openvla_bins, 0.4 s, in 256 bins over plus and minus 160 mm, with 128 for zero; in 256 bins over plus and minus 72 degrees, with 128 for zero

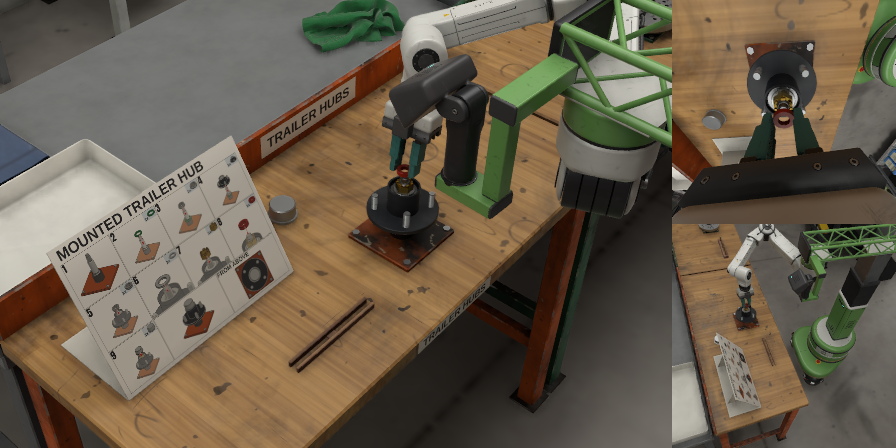R 126 -105 1752, -10 82 56, 83 38 -41, 28. Base. Camera 1280, 0 -74 -68

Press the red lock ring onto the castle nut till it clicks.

129 130 130 128 128 128 51 128 128 128
